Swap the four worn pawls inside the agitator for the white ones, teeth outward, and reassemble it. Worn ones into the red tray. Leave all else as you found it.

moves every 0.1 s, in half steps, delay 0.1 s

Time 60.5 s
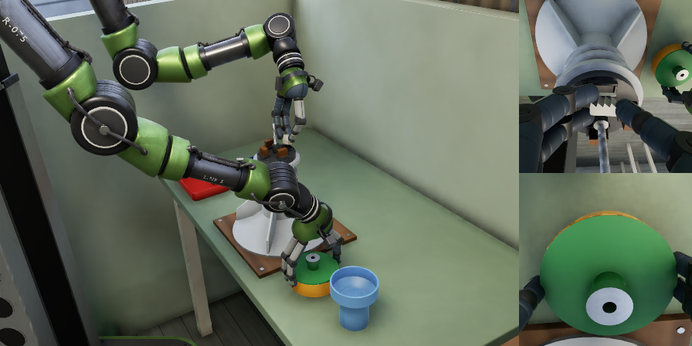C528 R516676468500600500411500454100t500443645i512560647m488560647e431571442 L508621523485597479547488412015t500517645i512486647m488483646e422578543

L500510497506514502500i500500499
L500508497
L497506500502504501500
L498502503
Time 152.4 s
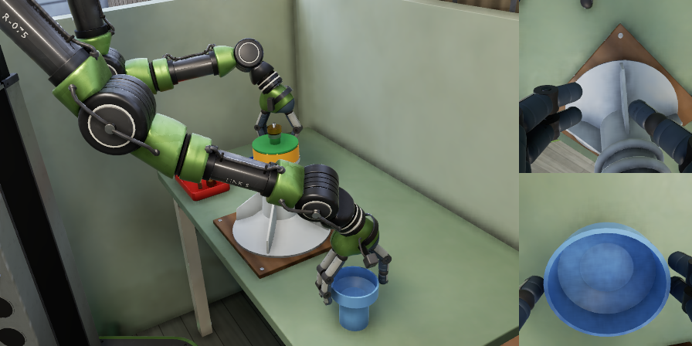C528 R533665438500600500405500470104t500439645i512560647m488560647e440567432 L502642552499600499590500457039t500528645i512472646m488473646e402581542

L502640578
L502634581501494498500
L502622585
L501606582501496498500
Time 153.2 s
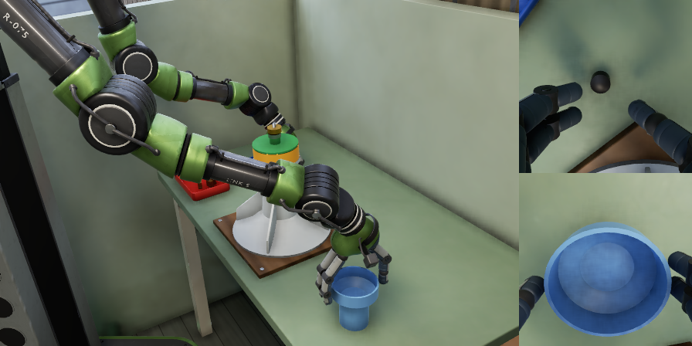C528 R533665438500600500405500470104t500439645i512560647m488560647e440567432 L504676575500600500593500462039t500528645i512472646m488473646e418579550

hold
hold
hold
hold
L499510502t500496500i500505500m500504500
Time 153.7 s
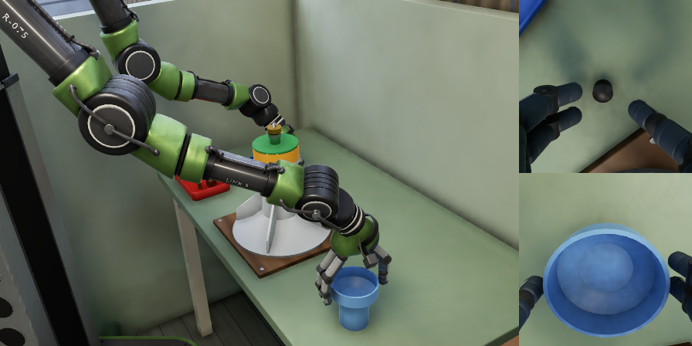C528 R533665438500600500405500470104t500439645i512560647m488560647e440567432 L504677576500600500593500462039t500528645i512472646m488473646e419578551

L499520504500502500500
L499528504t500496500m500504500
L500528503t500497500
L499520502t500488497i500509498m500509498
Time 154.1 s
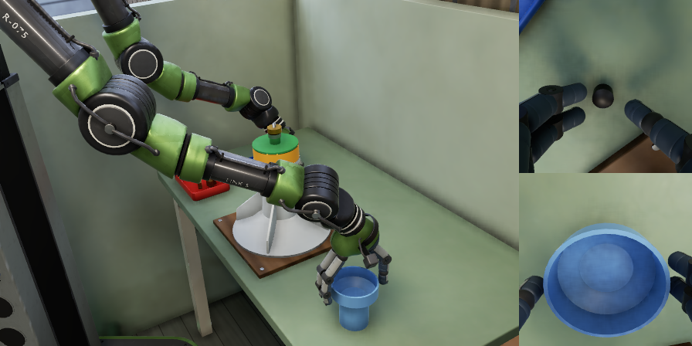C528 R533665438500600500405500470104t500439645i512560647m488560647e440567432 L504680577500600500592500462031t500525645i512476646m488476646e421578552

Lt500496499i500503499m500503499
Lt500489497i500510498m500509498
Lt500506502i500497501m500497501
hold
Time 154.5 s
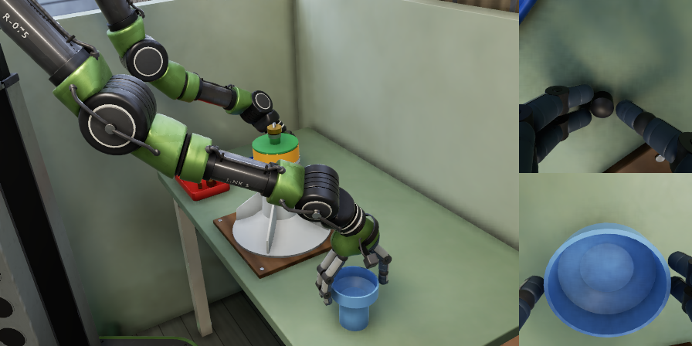C528 R533665438500600500405500470104t500439645i512560647m488560647e440567432 L504683577500600500592500461018t500517643i512482645m488482645e423577553

Lm500495502
L498500499t500497501i500503501m500502501
Lt500492500i500507500m500507500
Lt500496499i500502499m500503499
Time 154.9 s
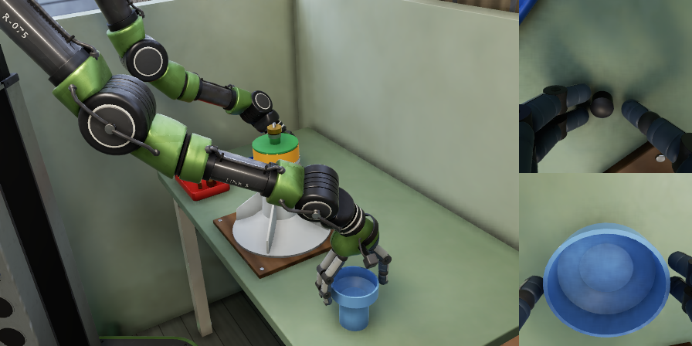C528 R533665438500600500405500470104t500439645i512560647m488560647e440567432 L504683577500600500592500461026t500522645i512480646m488479647e423577553

Lt500497500i500502500m500503500
Lt500496500i500504500m500504500
Li500503501
Lt500499500i500504500m500505500
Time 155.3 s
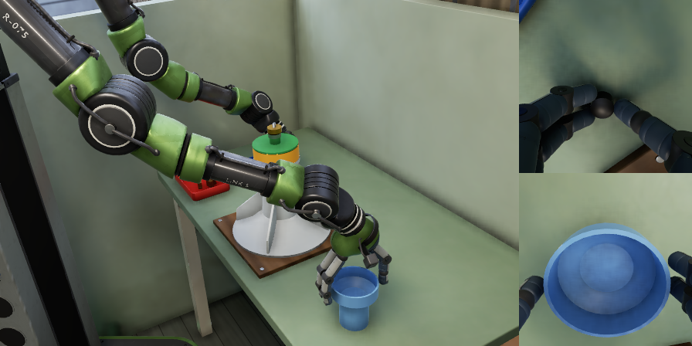C528 R533665438500600500405500470104t500439645i512560647m488560647e440567432 L504683577500600500592500461013t500515645i512485646m488485647e424577553

Lt500498499i500501499m500501499
Lt500495497i500503498m500503498
Lt500494498
L498496499i500504499m500504499
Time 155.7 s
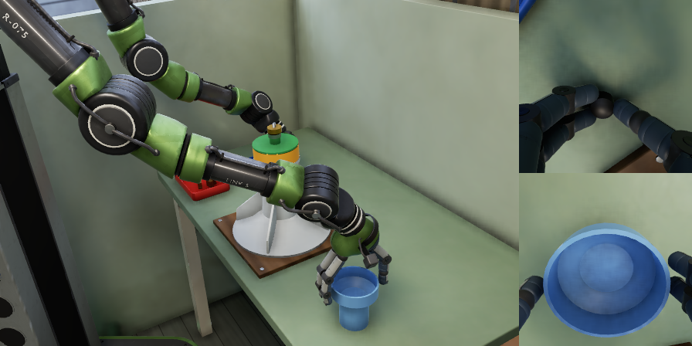C528 R533665438500600500405500470104t500439645i512560647m488560647e440567432 L504683577500600500592500461012t500514645i512486646m488485646e423577553

L497484498
L498468493
L496444469500504500500
L495422442500508500500
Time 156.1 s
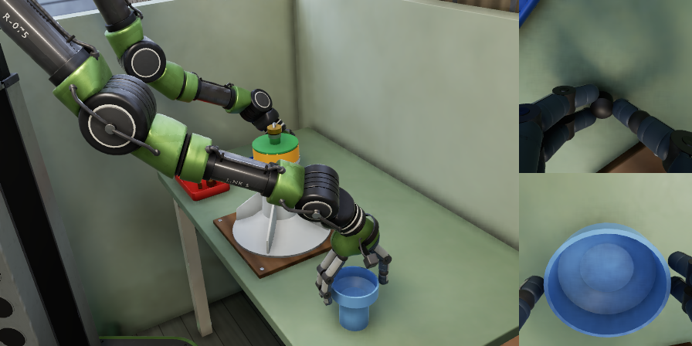C528 R533665438500600500405500470104t500439645i512560647m488560647e440567432 L504680576500600500592500461011t500514645i512486646m488485646e422578552

L492400420500516500500
L491382411500520500500
L491370414500524500500
L490364419500526500500
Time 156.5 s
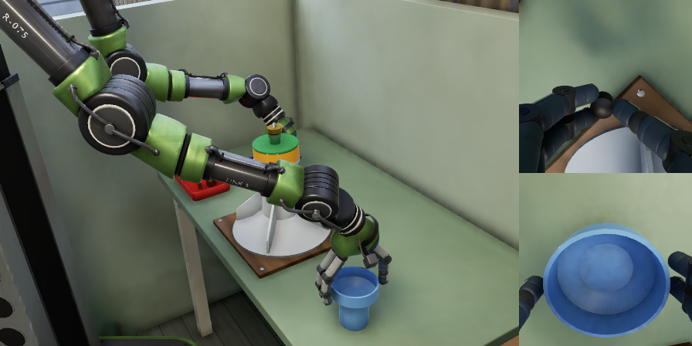C528 R533665438500600500405500470104t500439645i512560647m488560647e440567432 L503665565500600500589500454011t500514645i512486646m488485646e412580546

L493360425500528500500
L492358430499530502500
L492356433499532502500
L493356431499532502500
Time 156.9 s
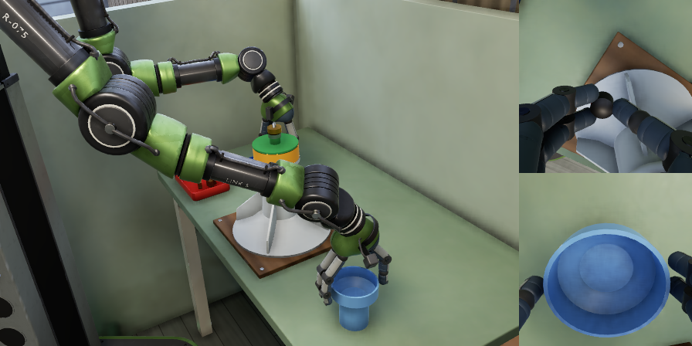C528 R533665438500600500405500470104t500439645i512560647m488560647e440567432 L502643553501600500581500441011t500514645i512486646m488485646e404581543

L493356428499534502500
L493358425499536502500
L492364417499538502500
L492376407500538500500
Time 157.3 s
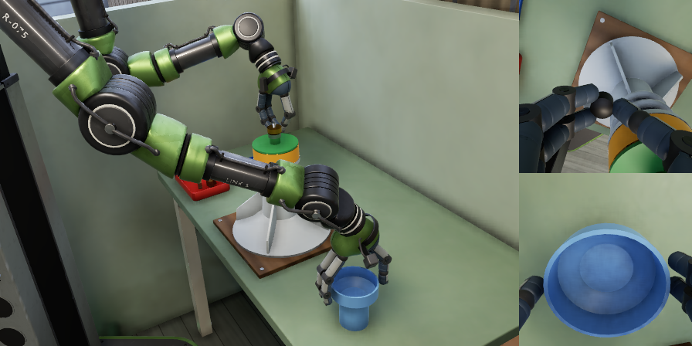C528 R533665438500600500405500470104t500439645i512560647m488560647e440567432 L502621542500600500569500427011t500514645i512486646m488485646e404581542

L490404393500536500500
L491434386499532502500
L491466401499524502500
L493488425
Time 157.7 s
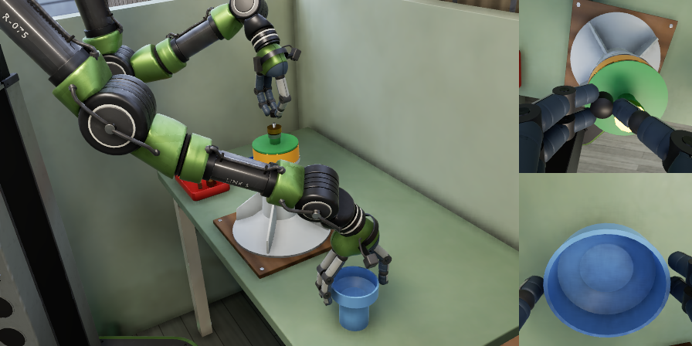C528 R533665438500600500405500470104t500439645i512560647m488560647e440567432 L501607526500600501554500416011t500514645i512486646m488485646e409581541

L495498455498508499500
hold
hold
hold
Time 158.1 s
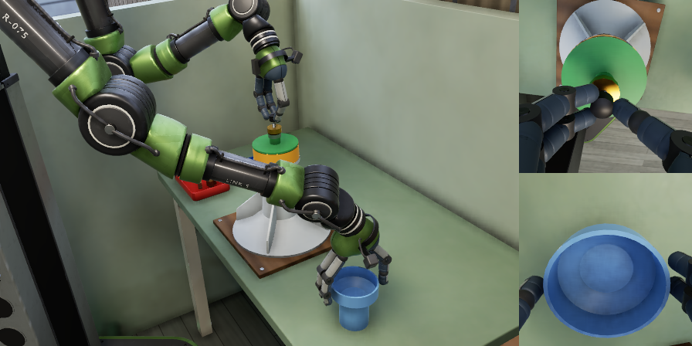C528 R533665438500600500405500470104t500439645i512560647m488560647e440567432 L500606518500600500550500413011t500514645i512486646m488485646e410580540

hold
L499502502499500502500
L499506502
L500510500
L500512500
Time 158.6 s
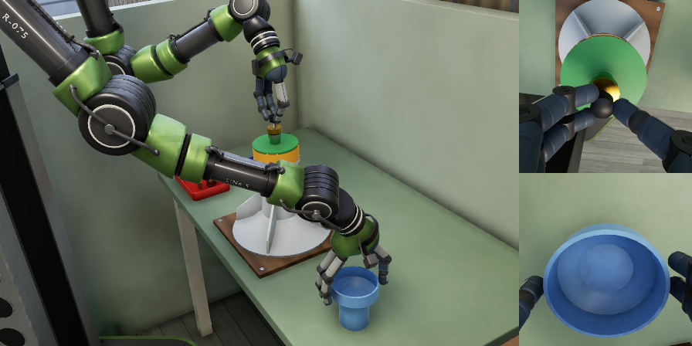C528 R533665438500600500405500470104t500439645i512560647m488560647e440567432 L500607518500600500550500413011t500514645i512486646m488485646e410580540

L497512500
L497510500
L497508500
L498506499
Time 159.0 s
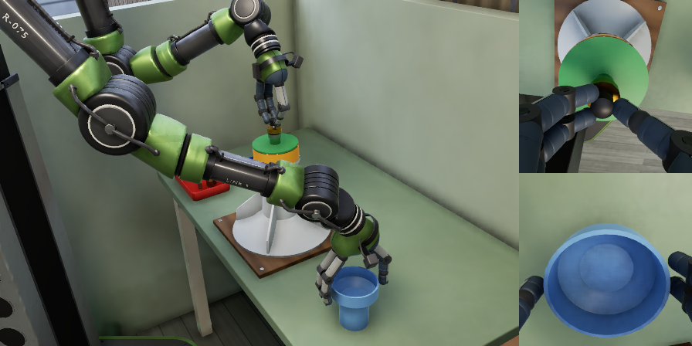C528 R533665438500600500405500470104t500439645i512560647m488560647e440567432 L500609518500600500550500413011t500514645i512486646m488485646e410580540

hold
hold
L497500500
hold
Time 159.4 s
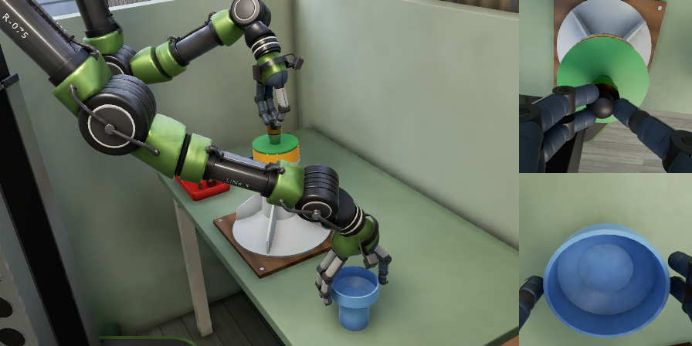C528 R533665438500600500405500470104t500439645i512560647m488560647e440567432 L500609518500600500550500413011t500514645i512486646m488485646e410581541

hold
Lt500498499i500502499m500502499
Lt500499500i500500501m500501500
Lt500502500i500498500m500498500
Lt500503500i500497500m500497500
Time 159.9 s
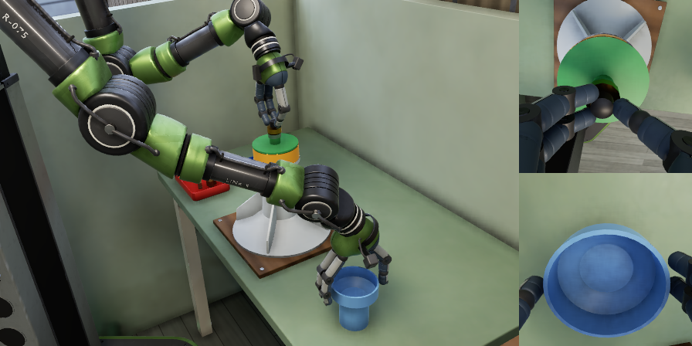C528 R533665438500600500405500470104t500439645i512560647m488560647e440567432 L500610518500600500550500413012t500514645i512485647m488485647e410581541

Lt500504500i500496500m500496500
Lt500504500i500496500m500496500
Lt500504500
hold
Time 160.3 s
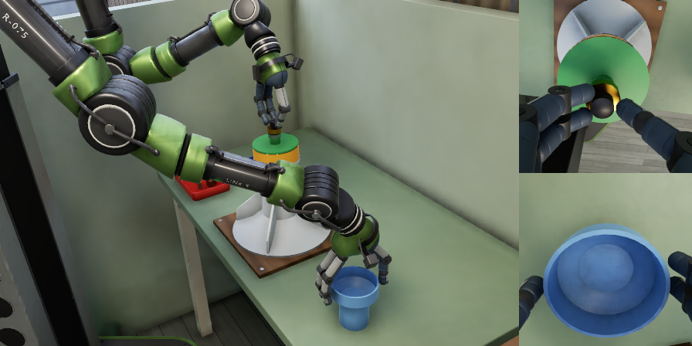C528 R533665438500600500405500470104t500439645i512560647m488560647e440567432 L500610518500600500550500413020t500518645i512482647m488481647e410581541

hold
hold
L497492500
L497482500
L500474497
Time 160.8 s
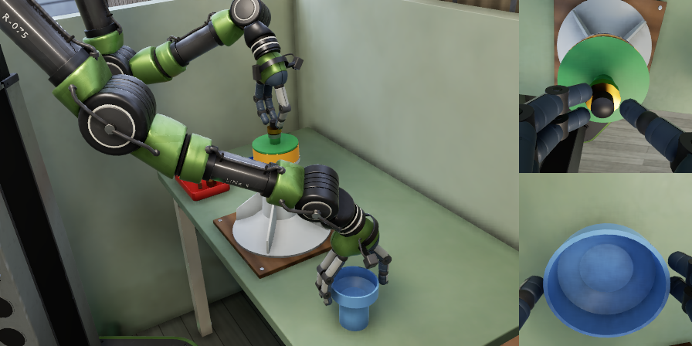C528 R533665438500600500405500470104t500439645i512560647m488560647e440567432 L500609518500600500550500413024t500521645i512480647m488480647e410581541

L503472492
L507478485
L508488481
L506500482
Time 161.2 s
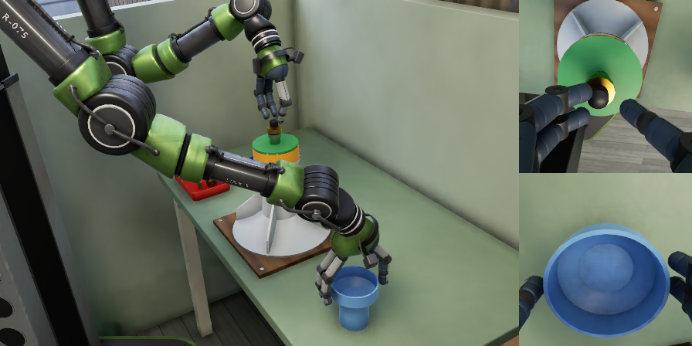C528 R533665438500600500405500470104t500439645i512560647m488560647e440567432 L501605517500600500550500413024t500521645i512480647m488480647e411580540

L504512488
L501520496
L498526499
L498532499
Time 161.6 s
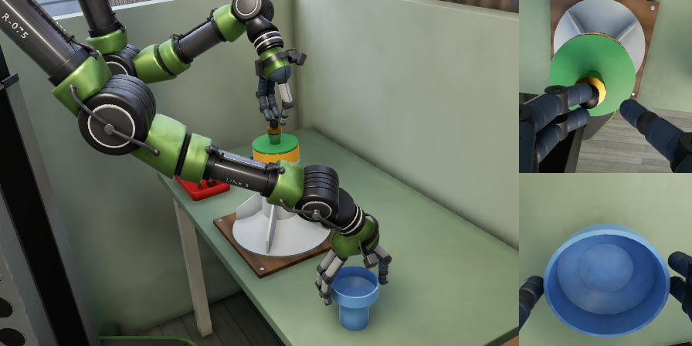C528 R533665438500600500405500470104t500439645i512560647m488560647e440567432 L502606515500600500550500413024t500521645i512480646m488480646e413580540

L498536499
L500536497i500499501
L500534497i500499502m500500502
L500528497m500500503
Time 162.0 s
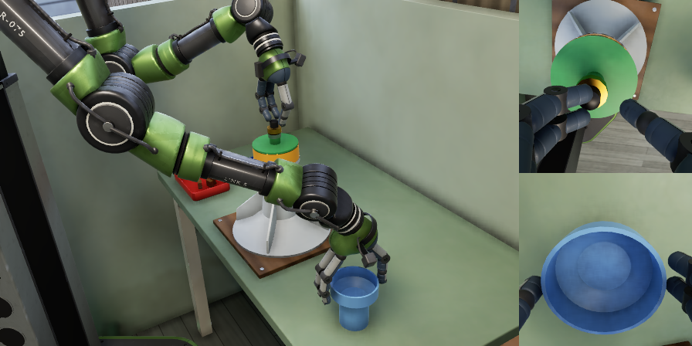C528 R532664438500600500405500470104t500439645i512560647m488560647e441566432 L502607516500600501550501413024t500521645i512481644m488480644e413580540

L500518497497500500500i500498503
L498506499i500498504m500500504
L498494499
L495490503m500500503
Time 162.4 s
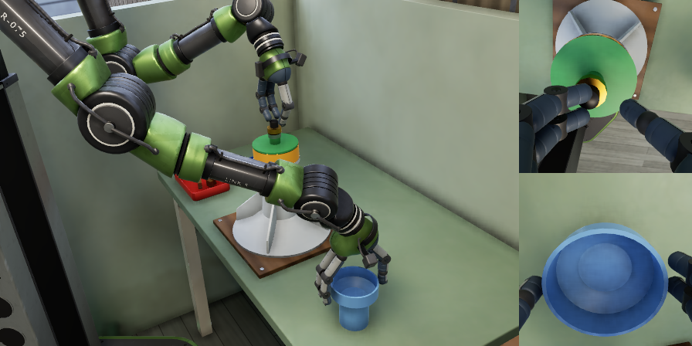C528 R533665438500600500405500470104t500439645i512560647m488560647e441566432 L502606515499600501550501413024t500521645i512480646m488480646e413580540

L491490511
L486494517
L485502519i500501499
L488512516m500501498
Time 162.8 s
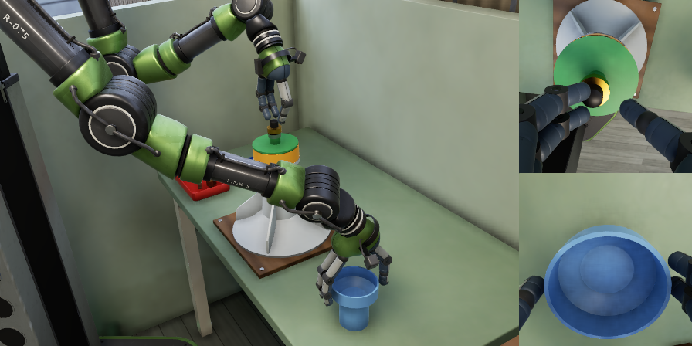C528 R533665438500600500405500470104t500439645i512560647m488560647e440567432 L501606517500600500550500413025t500521645i512479648m488479649e412580540

L493522509i500501498
L496522505
L499516502
Lm500499500
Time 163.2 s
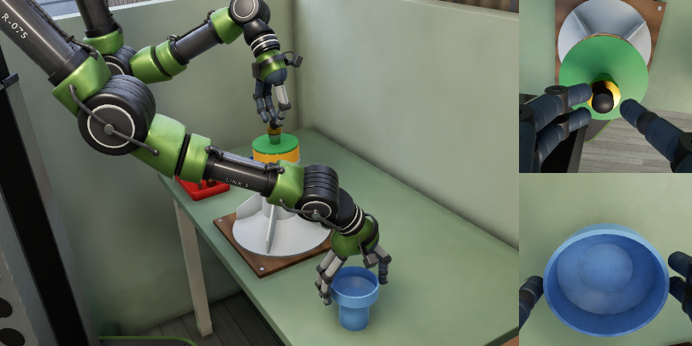C528 R533665438500600500405500470104t500439645i512560647m488560647e440567432 L500609518500600500550500413024t500521645i512480646m488481647e410581540

hold
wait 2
Lt500495500i500504500m500505500
hold
Lt500495500i500504500m500505500
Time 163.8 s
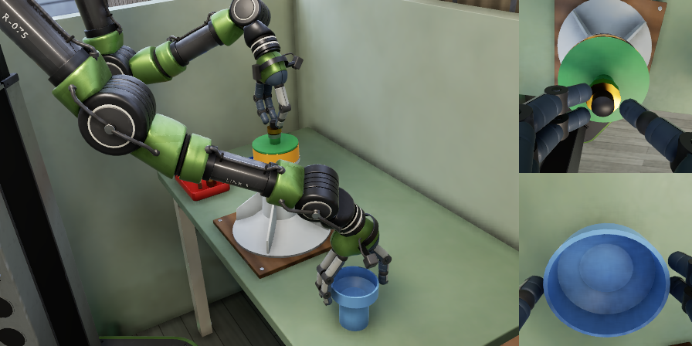C528 R533665438500600500405500470104t500439645i512560647m488560647e440567432 L500609518500600500550500413023t500520645i512481646m488481647e410581541

Lt500496500i500504500m500505500
Lt500499500i500500501m500501500
Lt500497499i500502500m500503499
L497498500
L497496500t500496499i500503499m500504499
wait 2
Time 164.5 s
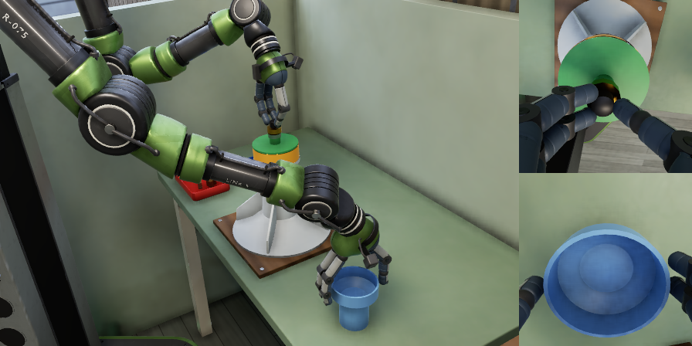C528 R533665438500600500405500470104t500439645i512560647m488560647e440567432 L500609518500600500550500413012t500515645i512485647m488486647e410581541

Lt500496499m500504499
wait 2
Rt500509500i500493500m500493500 Lt500498499i500501499m500502499
Rt500512500i500489500m500489500 Lt500500499i500499500m500499500
Rt500512500i500489500m500489500 Lt500502500i500498500m500498500
Rt500505500i500490500m500490500 Lt500503500i500497500m500497500
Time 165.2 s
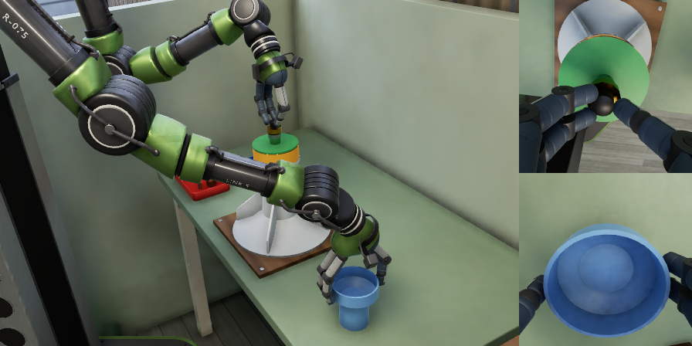C528 R533665438500600500405500470088t500448645i512553647m488552647e440567432 L500609518500600500550500413014t500516645i512485646m488485647e409581541

Rt500506500i500497500m500496500 Lt500504500i500496500m500496500
Rt500521499i500487500m500486500 Lt500508500i500492500m500492500
Rt500535495i500477499m500476499 Lt500508500i500492500m500492500
Rt500539493i500472498m500471498
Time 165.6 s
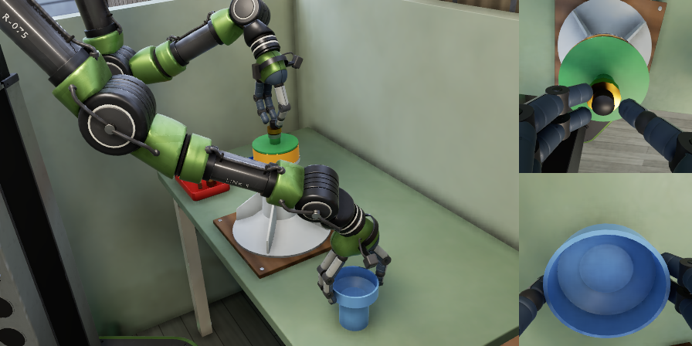C528 R533665438500600500405500470084t500450645i512551647m488551647e440567432 L500609518500600500550500413025t500522645i512479646m488479647e410581540

Rt500539492i500469497m500469497
Rm500468496
R497490500 L497492500
R497476500 L497480500
R492462514500496500500 L503468505
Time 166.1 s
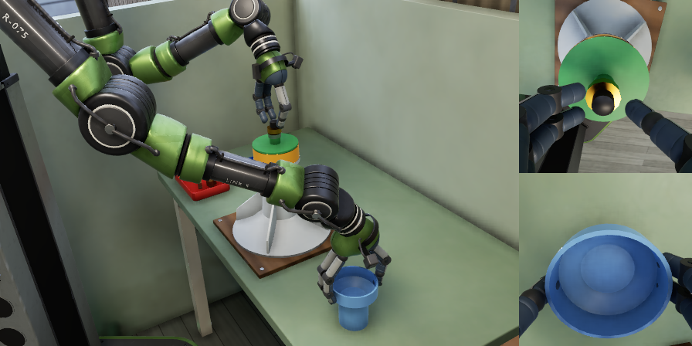C528 R533665438500600500405500470083t500451645i512551647m488551647e440567432 L500609518500600500550500413034t500526646i512475646m488475647e410581541

R482448539500492500500 L513458513
R470436568500482500500 L534452532
R463420588500472500500 L559454554
R459406600500462500500 L581458574
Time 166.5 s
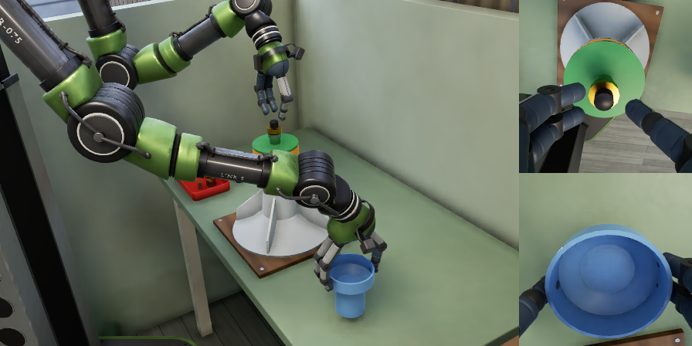C528 R531658442500600500406500467083t500451645i512551647m488551647e434570433 L502603520500600500550500413034t500526646i512475646m488475647e413580541

R458394602500454500500 L596464588
R459386597500448500500 L599468591
R460380593502442501500 L596476588
R462376587502438501500 L579486575
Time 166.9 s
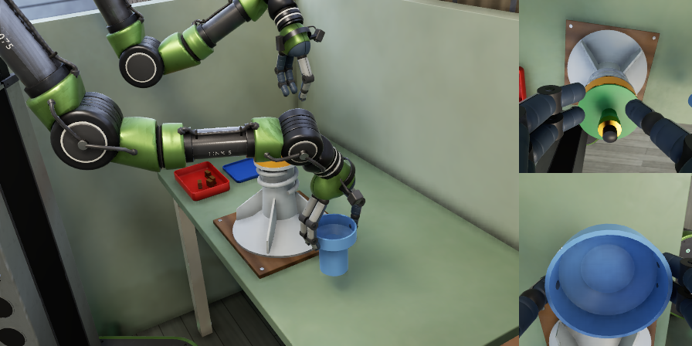C528 R525643458500600500415500447083t500452645i512551647m488551647e425574436 L516598532500600500550500413034t500526646i512475646m488475647e428576543

R463372586502434501500 L558494556
R464370581502430501500 L536500536
R464368581502428501500 L518500519
R466368582502426501500
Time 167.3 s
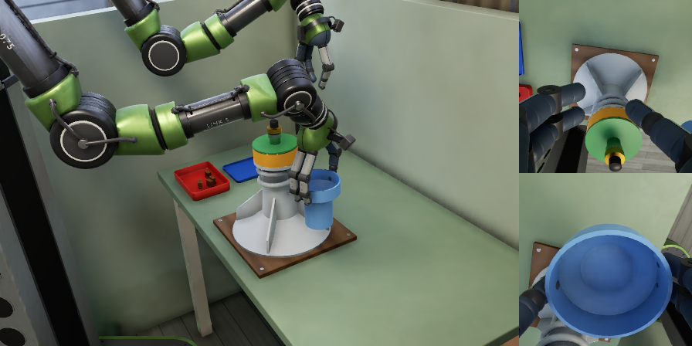C528 R519624472500600500438500421083t500452645i512551647m488551647e424575439 L527596543499600500550500413034t500526646i512475646m488475647e438572547

R464372584502424501500
R463376588500420500500
R461382594500420500500
R458390602502420501500
